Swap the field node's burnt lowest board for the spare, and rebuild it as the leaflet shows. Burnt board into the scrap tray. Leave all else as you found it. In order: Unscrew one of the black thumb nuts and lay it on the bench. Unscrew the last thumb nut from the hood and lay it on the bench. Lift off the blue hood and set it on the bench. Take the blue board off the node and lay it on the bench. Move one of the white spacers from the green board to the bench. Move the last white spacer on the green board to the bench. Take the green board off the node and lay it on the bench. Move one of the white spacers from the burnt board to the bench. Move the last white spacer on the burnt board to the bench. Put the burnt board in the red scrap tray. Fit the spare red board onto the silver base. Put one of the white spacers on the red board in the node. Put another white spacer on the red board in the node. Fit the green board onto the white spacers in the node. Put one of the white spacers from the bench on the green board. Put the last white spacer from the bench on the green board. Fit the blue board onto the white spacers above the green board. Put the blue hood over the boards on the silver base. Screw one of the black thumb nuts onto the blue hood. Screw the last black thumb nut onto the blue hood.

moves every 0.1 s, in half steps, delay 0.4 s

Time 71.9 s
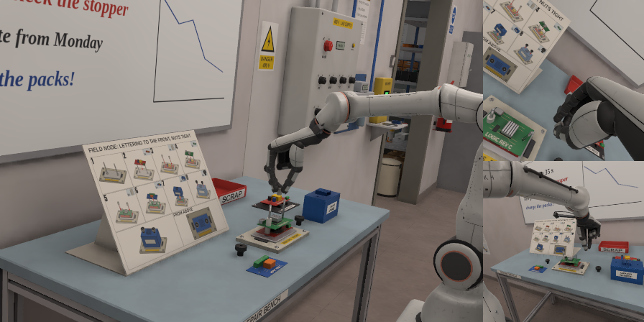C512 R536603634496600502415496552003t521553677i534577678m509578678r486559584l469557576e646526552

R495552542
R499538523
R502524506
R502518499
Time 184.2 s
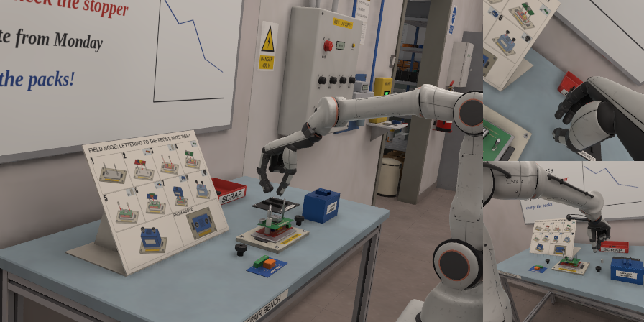C512 R534607649496600502414496552017t521547677i534586678m509586678r486557594l470556585e636527562

R502498499
hold
R501502497
R495516489
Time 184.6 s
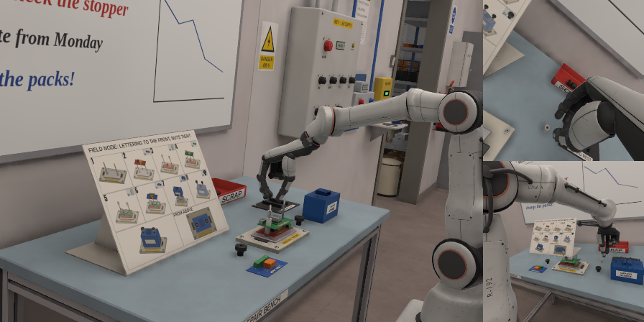C512 R535613656496600502415495552017t521547677i534586678m509586678r486557594l470556585e634527566

R491530480
R493536483
R497532492
R501528497
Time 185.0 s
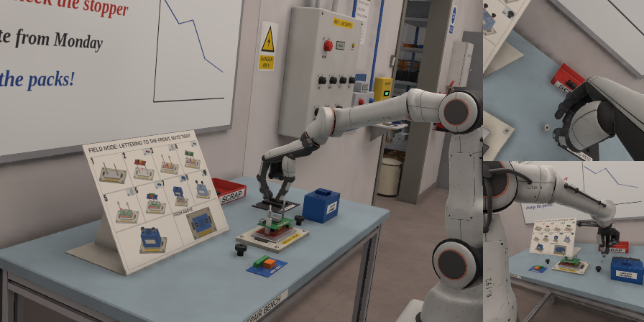C512 R535614656496600503415495552017t521547677i534586678m509586678r486557594l470556585e634527565

R502526499
R502516499
hold
hold
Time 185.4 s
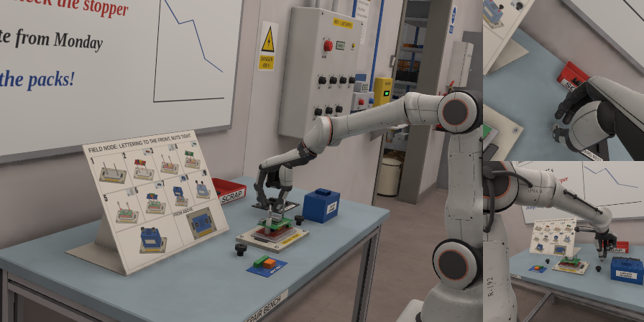C512 R533621653496600503415495552017t521547677i534586678m509586678r486557594l470556585e633528566

hold
hold
hold
R502498499
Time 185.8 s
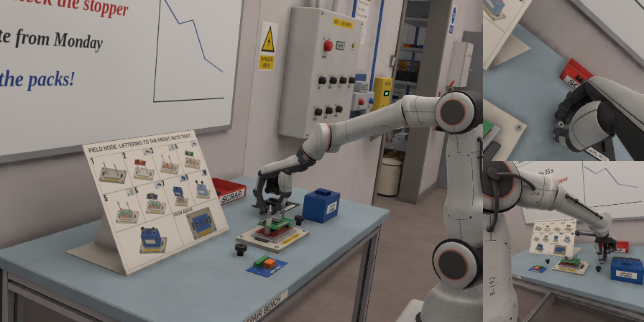C512 R533624653496600503415495552017t521547677i534586678m509586678r486557594l470556585e632528567

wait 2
R502498499t500507500i500494500m500494500
hold
Rt500507500i499494500m500494500
Rt500506500i499494500m500494500
Rt500501499i500498499m500494499
Rt501505498i500498499m500498499r500500499l500500499
Rt501508497i499498499m499499498r500500496l500500496
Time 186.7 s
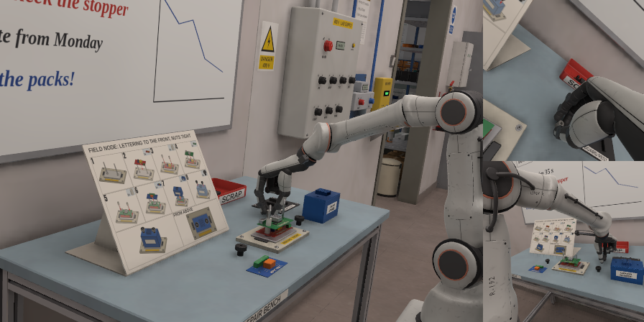C512 R533624653496600503415495552006t521553677i534580678m509581678r486557594l470556585e632528566

hold
R503486493t501506498i499497499r500500496l501500496
R505464482r500500496l501501496
R507444464
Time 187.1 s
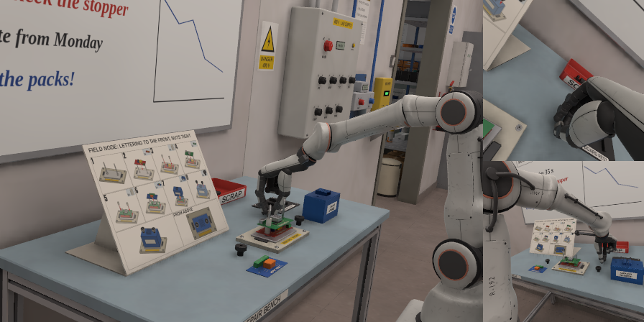C512 R533624653496600503415495552004t521554677i534579678m509579678r486557592l470556583e632528566

R509432443t501504499r499501497l500501497
R512430429t501505499
R513430423r499502498
R512432422
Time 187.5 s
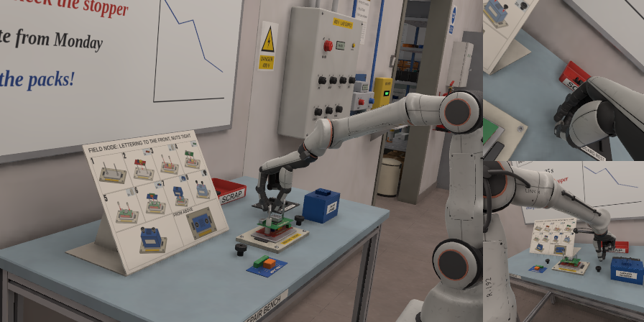C512 R534617649495600503415495552003t521555676i534579678m508579678r487557587l470557578e636527562

R513436420r500502498
R514442418
R513458420
R511482434
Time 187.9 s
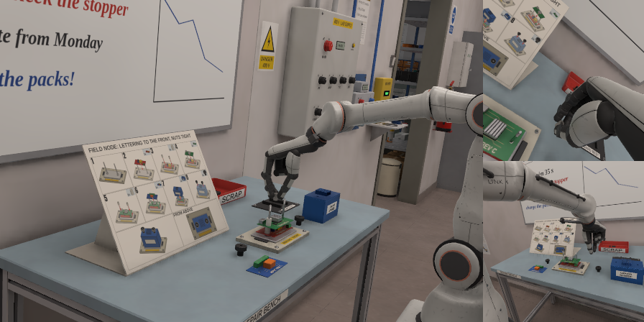C512 R536603633495600504415494552003t521555677i534579678m508579678r486558585l470557577e647526551

R507508457
R504518481
R500512493
Rt500504499r500500501
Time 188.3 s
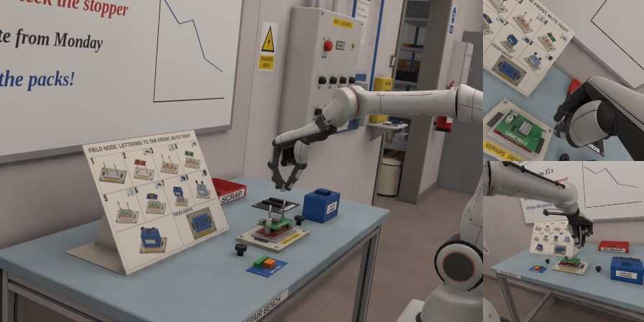C512 R539594617495600504415494552003t521555677i534579678m508579678r486559584l470557576e659528544

hold
R503500501l500500501
R504502499r500500501
R504506499
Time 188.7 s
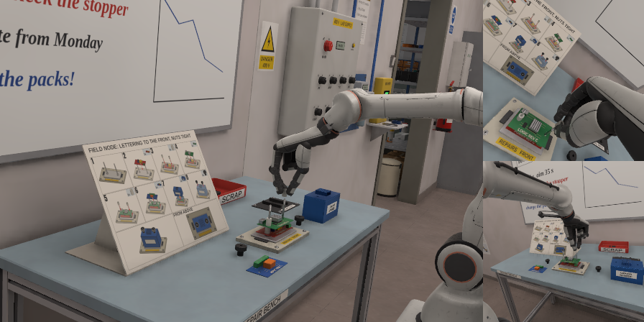C512 R539596614496600503415495552003t521555677i534579678m508579678r486559584l470557576e660528543

R504508499
R503510501
R502508499
R502506499
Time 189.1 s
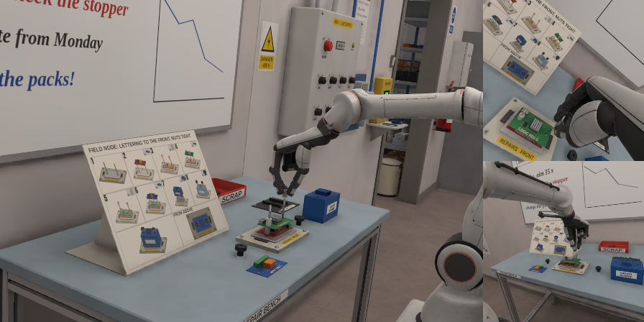C512 R540597614496600503415495552003t520555677i534579678m508579678r486559585l469557577e660528543

R500504500
R500502500
hold
hold
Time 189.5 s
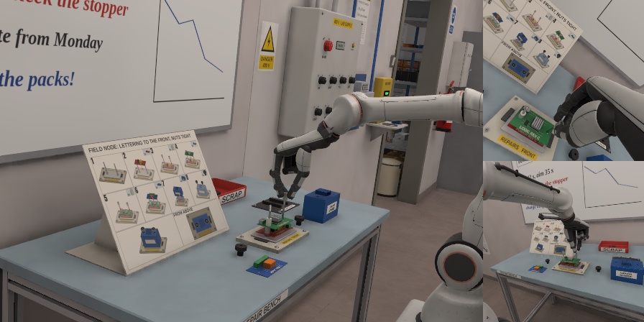C512 R540599614496600503415495552003t520555677i534579678m508579678r486559585l469557577e660528543

R503520501
R501542502
R501552502
R503546501
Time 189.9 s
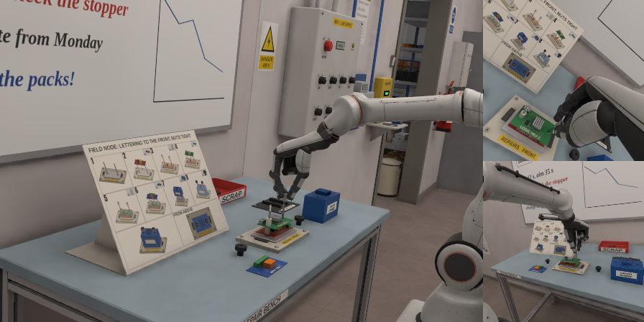C512 R540599614496600503415495552003t520555677i534579678m508579678r486559585l469557577e660528543

R502534499
R500520500
R500508500t500505498r499500499l501500499
hold
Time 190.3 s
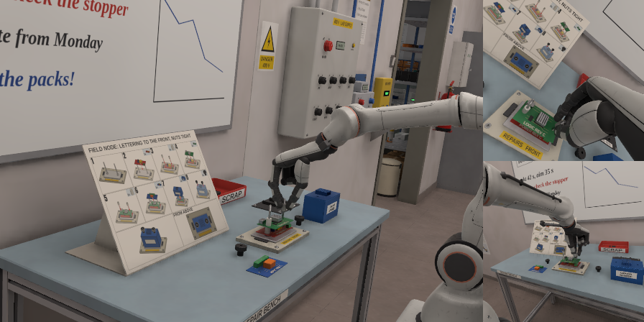C512 R540609614496600503415495552003t520555677i534579678m508579678r486559585l469557577e659528544

R503500501
Rt501505499i499496499
Rt501504499i499497499
Rt500501500i500499500m500499500
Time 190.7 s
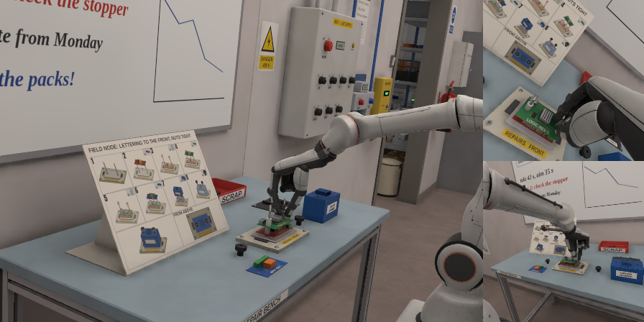C512 R540612614496600503415495552003t520555677i534579678m508579678r486559585l469557577e658528544

Rt500499500i500501500m500501500
Rt500499500i500502500m500502500
Rt500498500i500502500m500502500
Rt500498500i500503500m500503500
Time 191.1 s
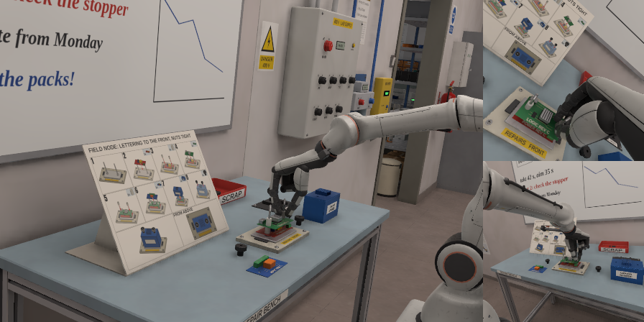C512 R540612614496600503415495552003t520555677i534579678m508579678r486559584l469557577e658528544

Rt500494500i500506500m500505500r500500502l500500501
Rt501489500i500510500m500510500r500500503l500499502
Rt501485500i500514500m500514500
Rt501483500i500516500m500517500r500500503l500500502
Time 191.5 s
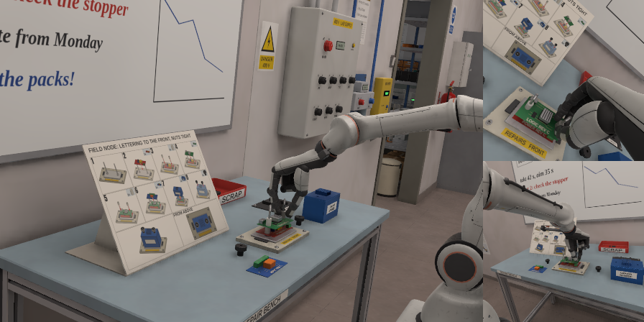C512 R540612614496600503415495552008t520552677i534582679m508582678r486559584l469557577e658528544

Rt501486500i500513500m500513500r500500503l501500502
Rr500500503l501500502
Rr500500503l501500502
Rr500500503l500500502
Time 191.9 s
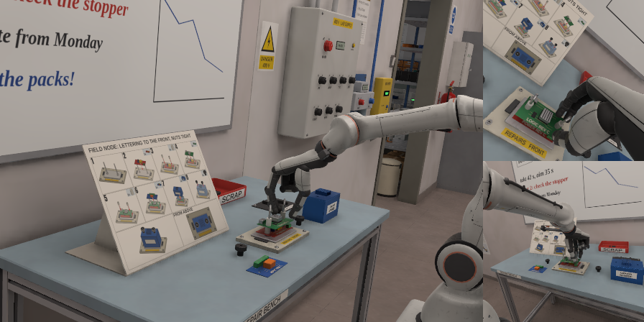C512 R540612614496600503415495552039t521537677i534597678m508598678r486559588l469556579e658528544

Rl500500502
Rr500499502l501500502
R500494500
R500474500r500499501l501499501
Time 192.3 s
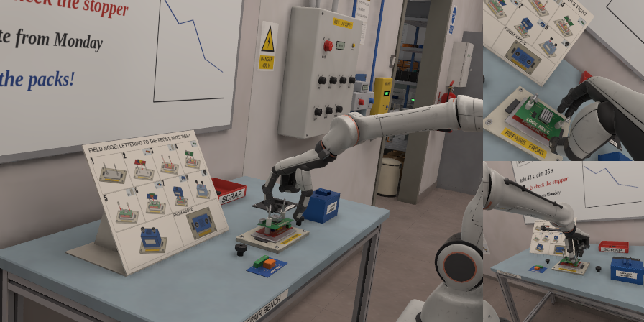C512 R540612614496600503415495552055t521528677i534604678m508605678r486559592l469556582e658528544

R500452500l500499501
R501438502
R502434499
R498436489
R495444475
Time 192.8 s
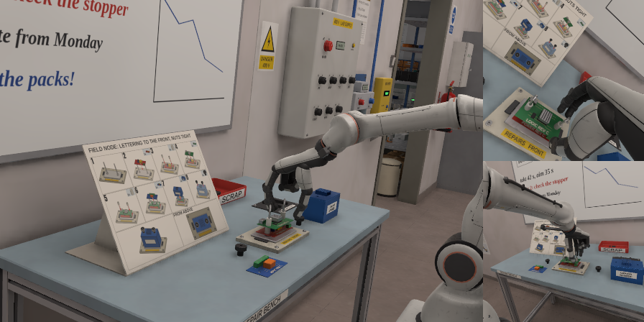C512 R540608614496600503415495552055t521528677i534604678m508605678r486557594l470556584e659528544

R488470447499500498500
R480490419
R479504405498498497500
R479508405
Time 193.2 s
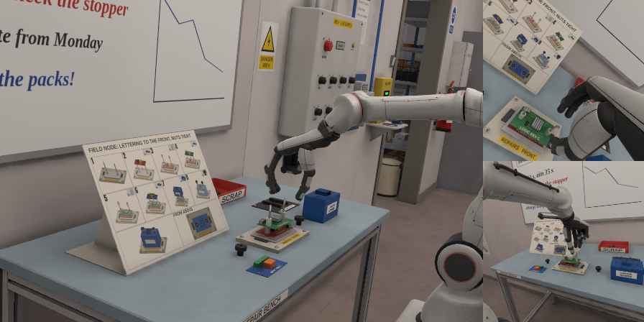C512 R539594612496600503415495552055t521528677i534605678m508605678r486557594l469555584e661528543

R482508420
R486508437
R487516443496498498500
R486530441
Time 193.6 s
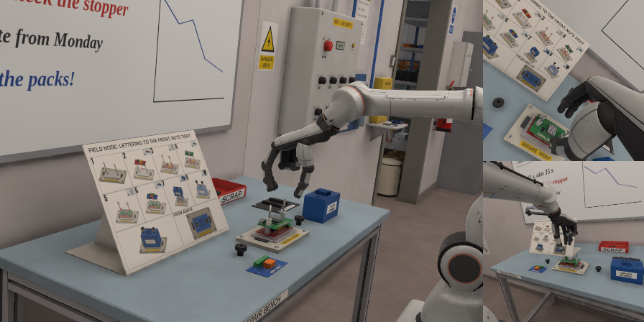C512 R536593594497600503415496552055t521528677i534605678m508605678r486557594l469555584e666529546

R484542431
R482552418497498499500
R482556413496498498500
R482552420
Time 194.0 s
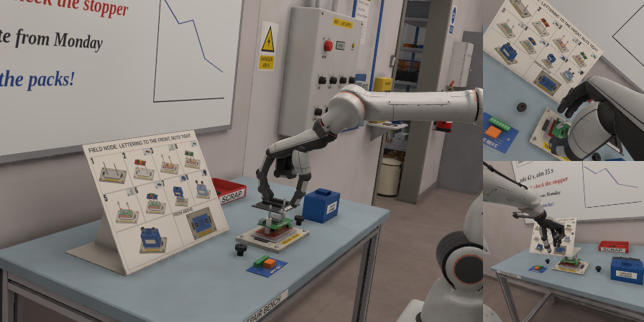C512 R532596580498600502415498552055t521528677i534605678m508605678r486557594l469555584e666529550

R488546440
R495538465
R499520484
R501506497497500499500
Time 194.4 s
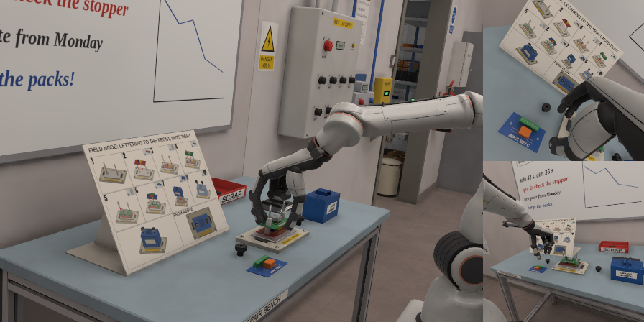C512 R528607562500600501414499552055t521528677i534605678m508605678r486557594l469555584e660528555

hold
hold
hold
hold
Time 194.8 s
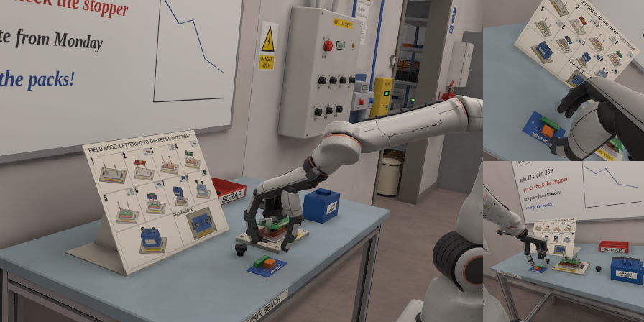C512 R527614555500600501414499551055t521528677i534605678m508605678r486557594l469555584e658527555

hold
R501500504
hold
hold
hold
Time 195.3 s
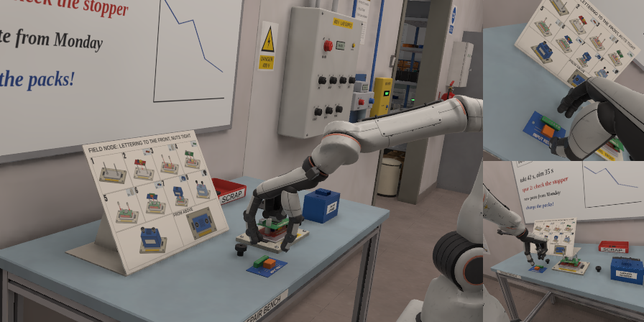C512 R527614555500600500414500551055t521528677i534605678m508605678r486557594l469555584e658527555

R499516491500498500500
R496532483
R496538488500498500500
R499532496
R502530499
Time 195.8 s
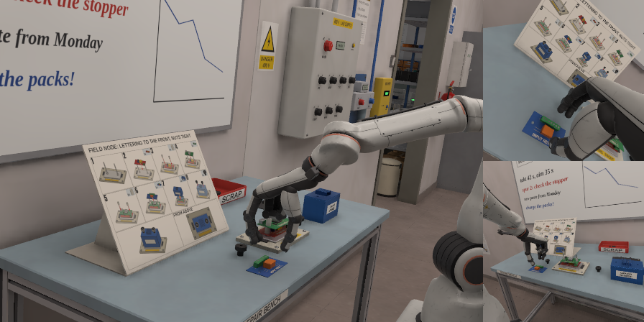C512 R526614555500600500414500551055t521528677i534605678m508605678r486557594l469555584e657527555

R502526499
R503514501
hold
R501498502
